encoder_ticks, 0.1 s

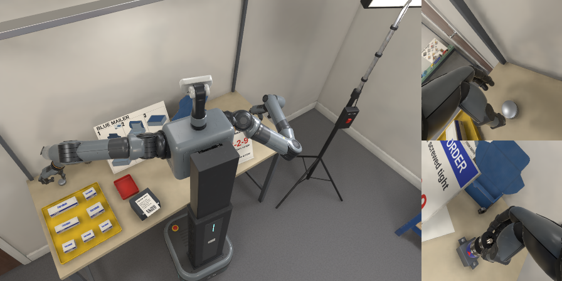R joints -48 46 41 123 92 -71 -53, 279 -499 1001, 0 -1 -100, 80 60 0, 35, tips 16 17 124, 26 69 125, 6 68 125, -14 43 56. L joints 52 97 -98 76 -114 39 -84, 401 683 924, 0 0 -100, -20 -98 0, 71, tips 17 -3 124, 28 -90 125, 6 -90 125, -13 -40 66. Torso joints 784. Base. Camera -695 363 2290, 56 -32 -76, -44 -89 5
1499,2567,2517,3448,3093,1239,1449,35,16,17,124,26,69,125,6,68,125,-14,43,56,2641,3157,930,2909,753,2491,1088,71,17,-3,124,28,-90,125,6,-90,125,-13,-40,66,784,0,0,2048

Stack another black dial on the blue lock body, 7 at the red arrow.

1502,2566,2510,3443,3090,1243,1445,20,19,37,120,25,60,123,6,59,122,-13,43,56,2641,3157,930,2909,753,2492,1088,71,17,-3,123,27,-90,124,6,-91,125,-13,-40,67,784,0,0,2048
